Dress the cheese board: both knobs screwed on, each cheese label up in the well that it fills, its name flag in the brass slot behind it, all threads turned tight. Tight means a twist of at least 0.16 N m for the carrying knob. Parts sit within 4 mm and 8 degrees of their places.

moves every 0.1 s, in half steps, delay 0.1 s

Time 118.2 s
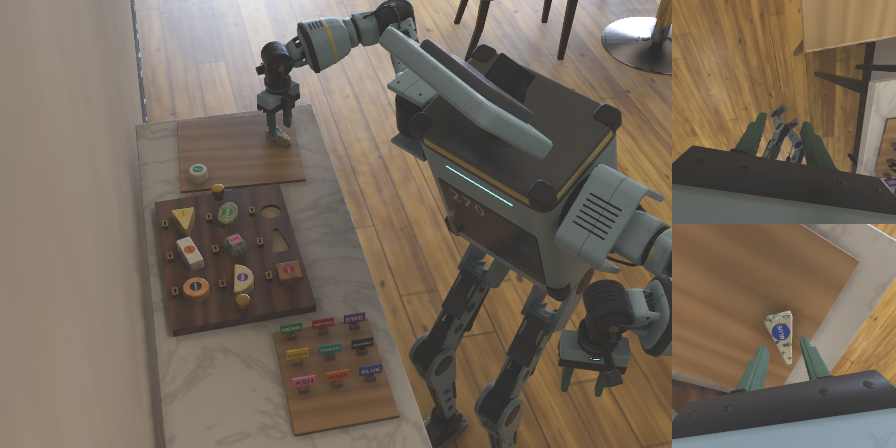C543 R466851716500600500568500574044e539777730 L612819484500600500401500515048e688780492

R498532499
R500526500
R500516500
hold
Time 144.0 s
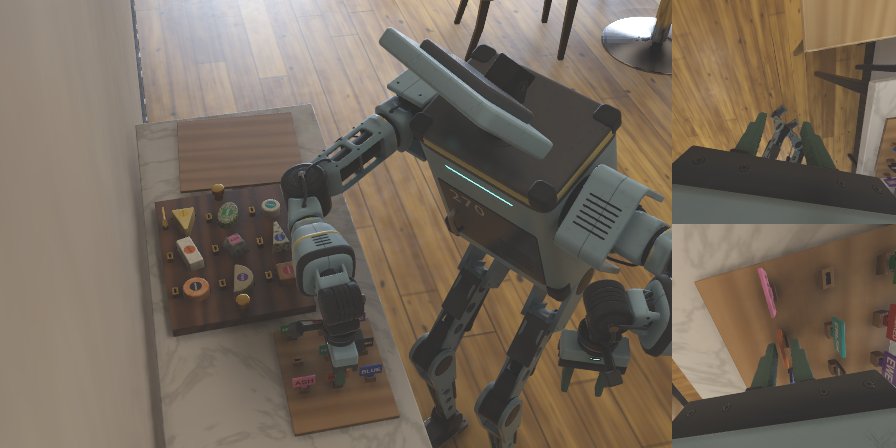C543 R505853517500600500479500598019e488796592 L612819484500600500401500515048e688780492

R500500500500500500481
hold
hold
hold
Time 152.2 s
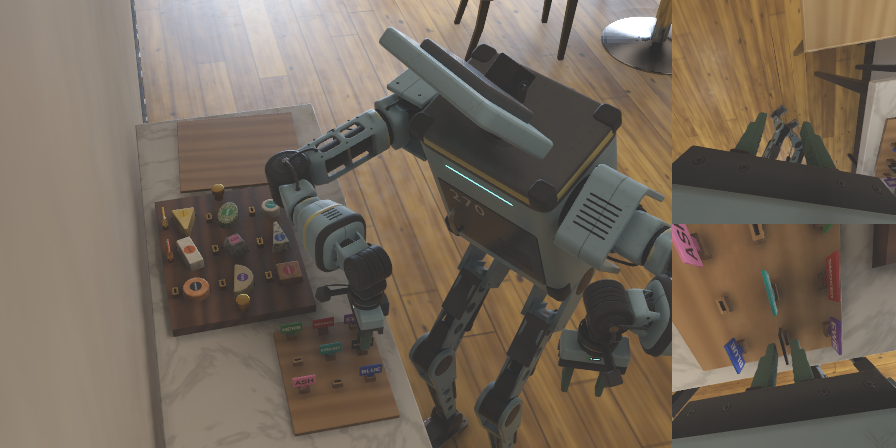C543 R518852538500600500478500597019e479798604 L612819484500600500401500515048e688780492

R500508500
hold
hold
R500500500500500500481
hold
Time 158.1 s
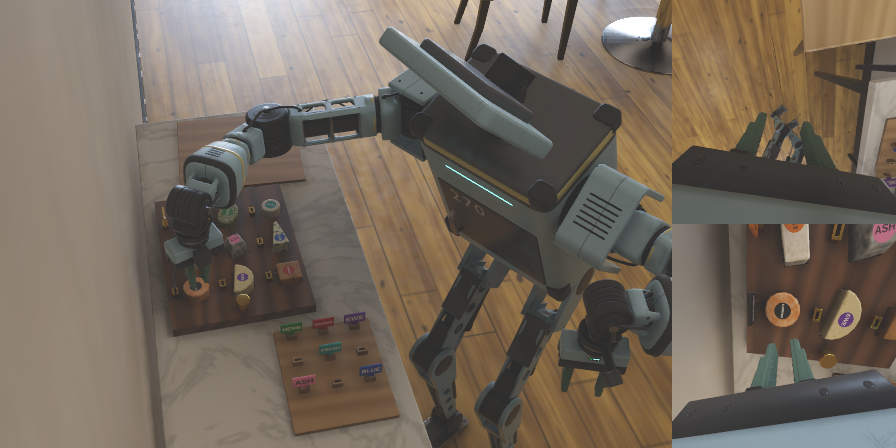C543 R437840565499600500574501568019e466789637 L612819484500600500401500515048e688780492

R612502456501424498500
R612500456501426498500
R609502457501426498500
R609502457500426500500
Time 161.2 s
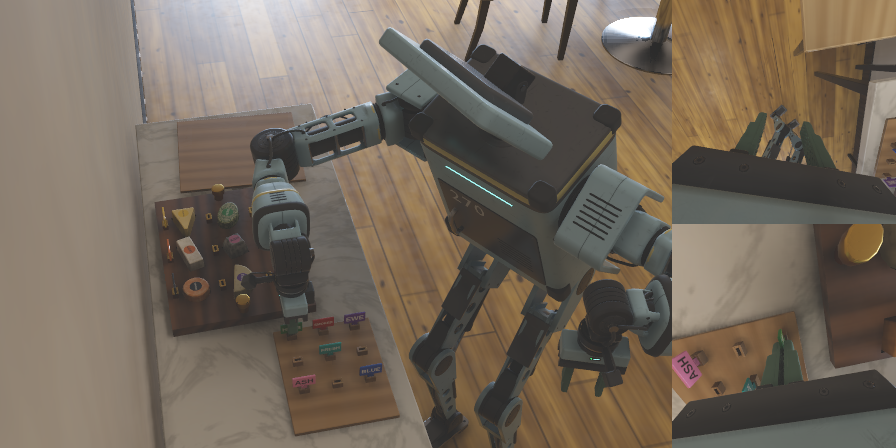C543 R481853547500600500479500598003e470797623 L612819484500600500401500515048e688780492

R496412505500502500500
R477406536500518500500e484448535
R454432574500536500500
R437462600500550500500
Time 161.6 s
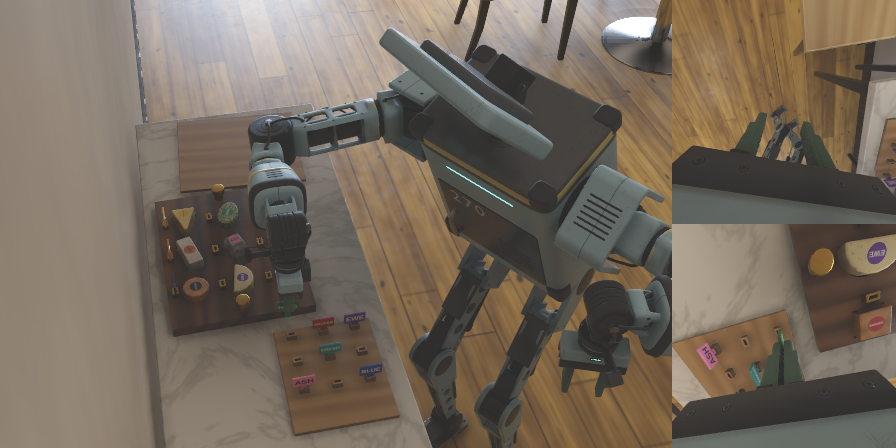C543 R478838552500600500487500599003e468791626 L613819484500600500401500515048e688780492

R432488609501556498500
R429500612501558498500
R429500612500556500500
R429500612500556500500
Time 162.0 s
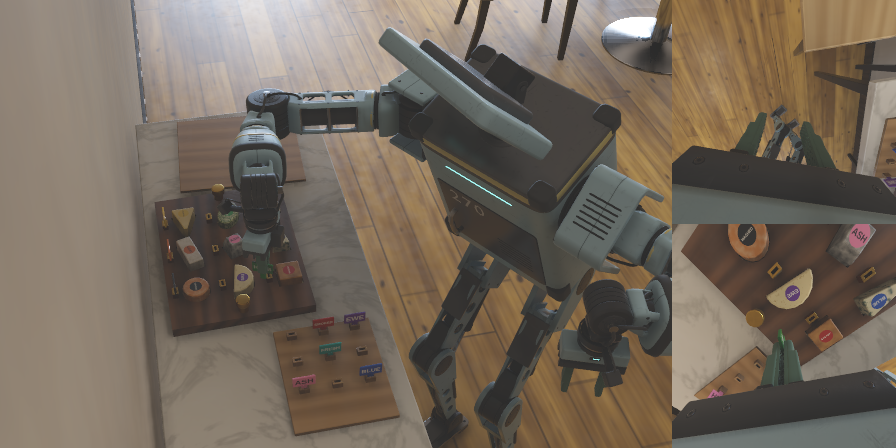C543 R463834576500600499528501596003e465788649 L612819484500600500401500515048e688780492

R431502611500556500500
R431502611502558501500
R431500611502558501500
R429500612501556498500e527486579
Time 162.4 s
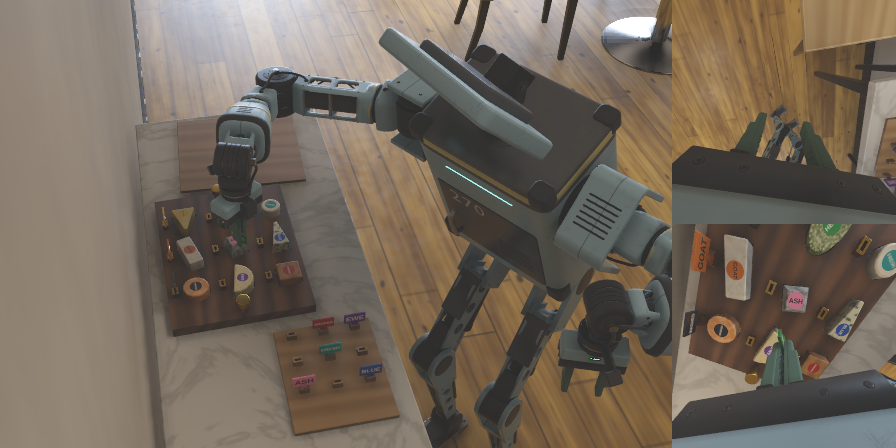C543 R449835600500600500566500576003e468788671 L612819484500600500401500515048e688780492

R429500612500556500500
R429502610500556500500
R433506607500554500500
R447520587502544501500
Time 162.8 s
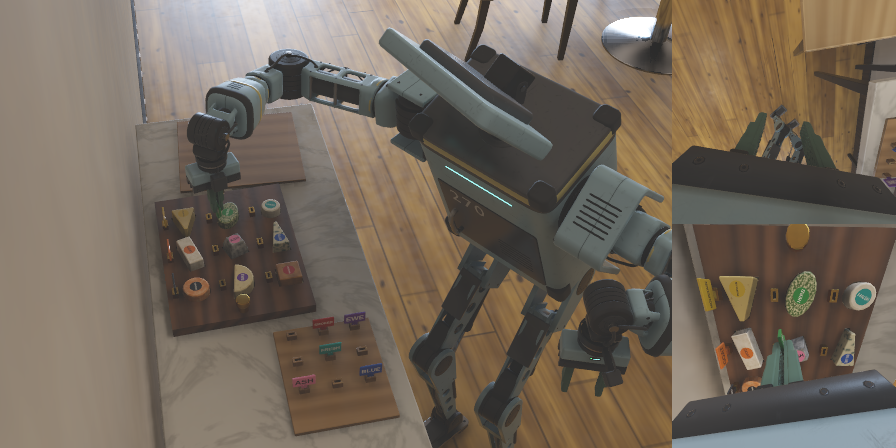C543 R432835627501600499593500538003e476786689 L613819484500600500401500515048e688780492

R465532557502530501500
R481524527502514501500
R495510509500504500500
R500500500
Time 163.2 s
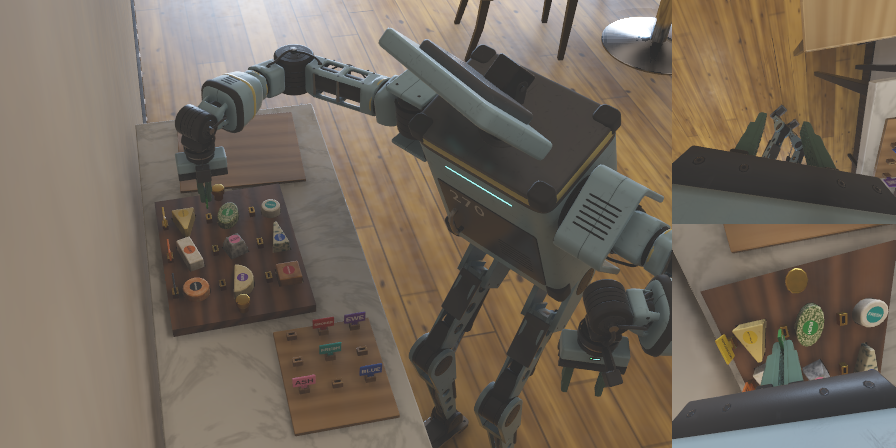C543 R427840635500600500597500524003e478786692 L612819484500600500401500515048e688780492

hold
hold
hold
R501514498
R503526499
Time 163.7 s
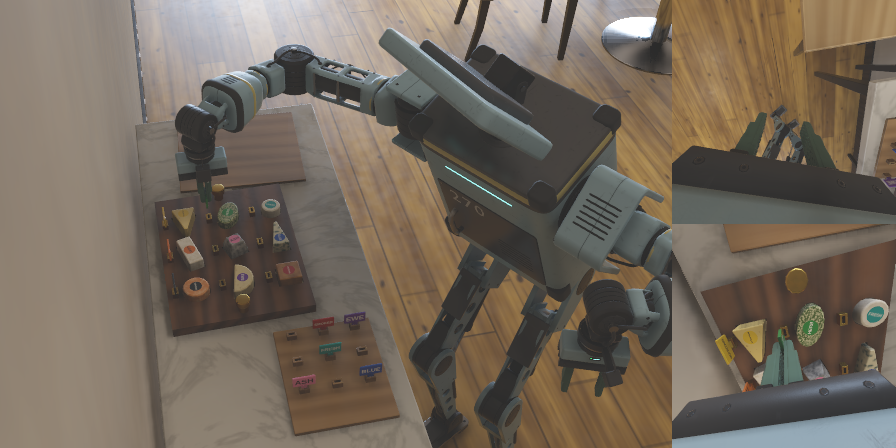C543 R427840634500600500597500524003e478786692 L612819484500600500401500515048e688780492

R503530499
R500526500499500502500
R500522500
R500520500
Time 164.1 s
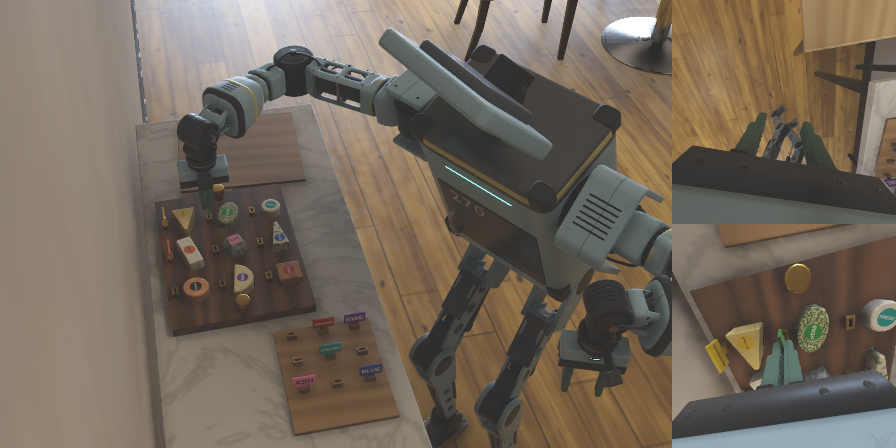C543 R427846634500600500597500524003e478787692 L612819484500600500401500515048e688780492

R500520500
R500518500
R500512500
hold
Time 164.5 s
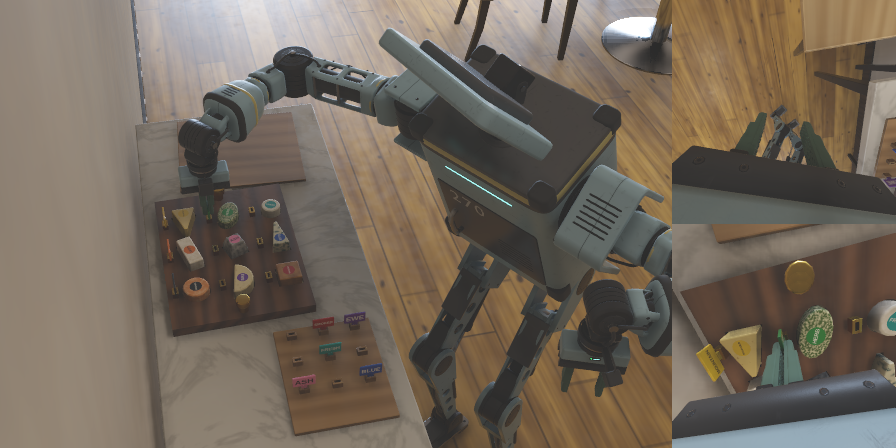C543 R427850634500600500597500524003e478788692 L612819484500600500401500515048e688780492

hold
R500502500500500500513
hold
hold
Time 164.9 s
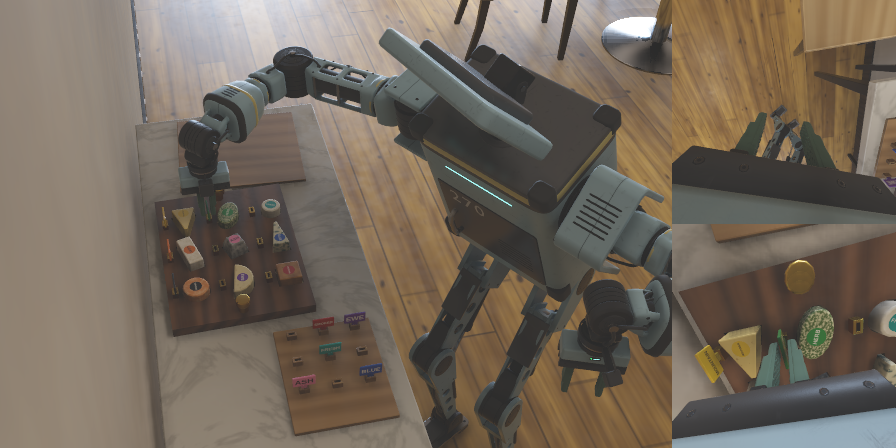C543 R428850634500600500597500524016e478788692 L612819484500600500401500515048e688780492

hold
R500492500
R500462500
R504434491500496500500
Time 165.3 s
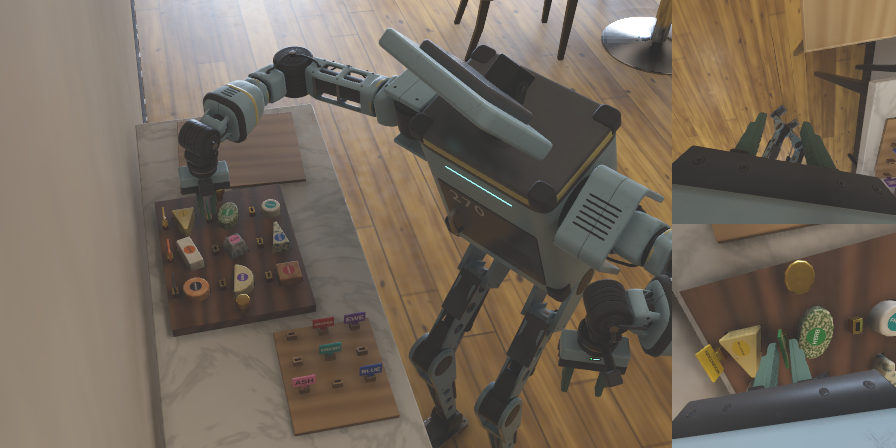C543 R428849634500600500597500524016e478788692 L612819484500600500401500515048e688780492

R529448443500478500500
R556480391500460500500e471500448
R565498371503454499500e465504430
R562500378502456501503e467508425
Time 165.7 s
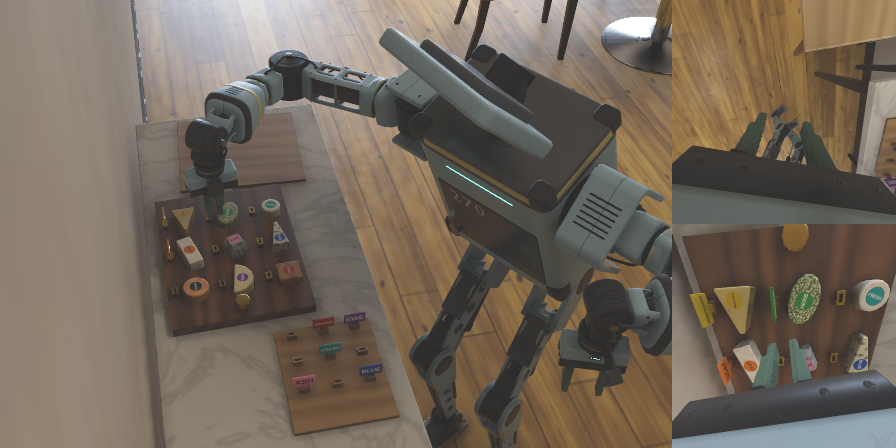C543 R435840619500600500590501543016e475787687 L613819484500600500401500515048e688780492

R563502383500458500500e470510422
R560500384498458499500e474508419
R560500386500458500500e476508407
R560500386500458500500e481506400
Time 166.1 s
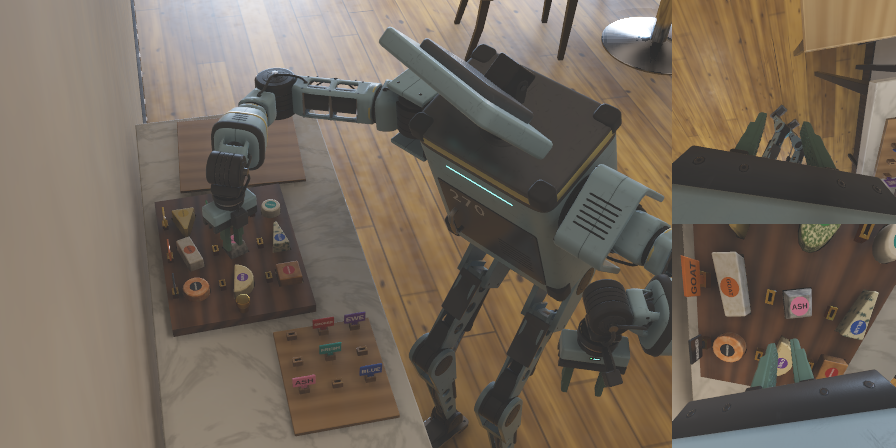C543 R448840594500600500572500569019e468789670 L612819484500600500401500515048e688780492

R560498384500458500500
R560500384500458500500
R558498383498458499500
R560500386498458499500
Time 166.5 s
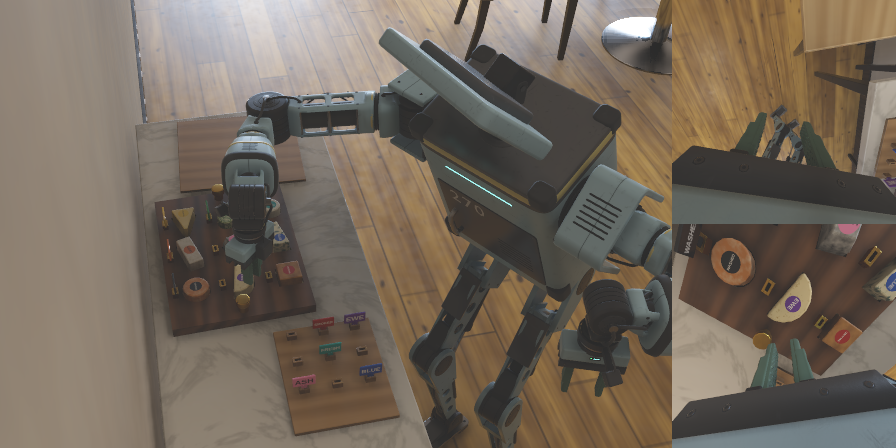C543 R462840565500600500544500590019e465790642 L612819484500600500401500515048e688780492

R560500386500458500500
R560500386500458500500
R560500384500458500500
R560500384500458500500
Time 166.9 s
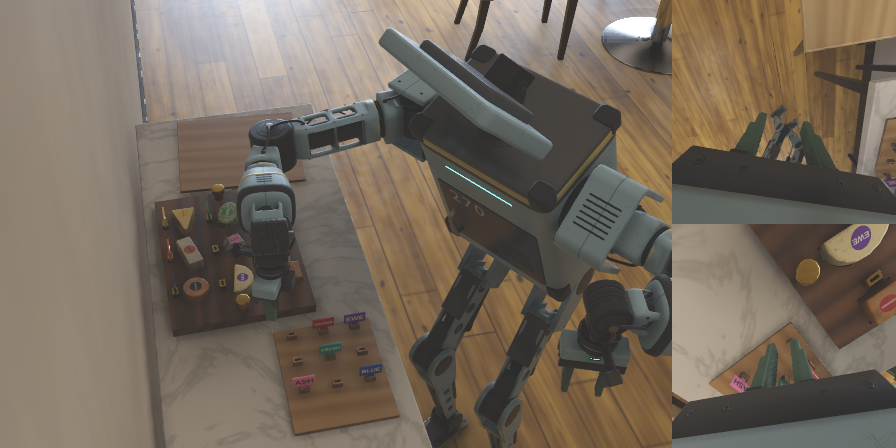C543 R473840544500600500517500598019e469791623 L612819484500600500401500515048e688780492

R560500386500458500500
R558502390497460501500
R548512409497466501500
R534520434500474500500
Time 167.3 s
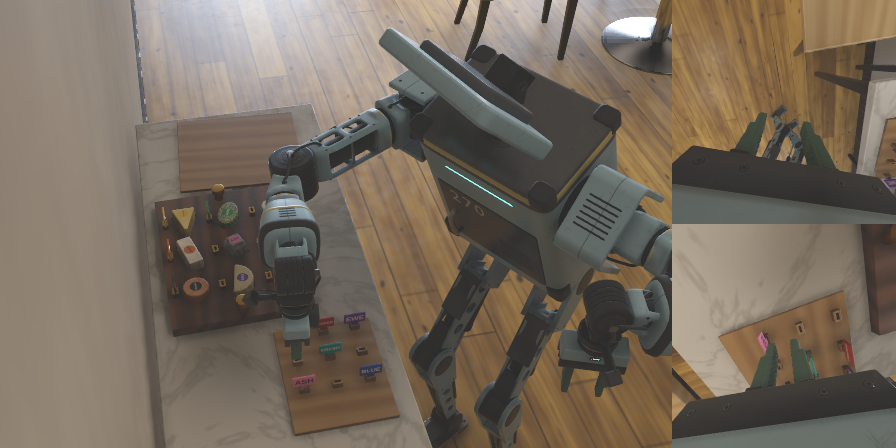C543 R485841520500600500487500599019e481790599 L612819484500600500401500515048e688780492

R516516465
R504506489497496501500
R498500499497500501500
hold
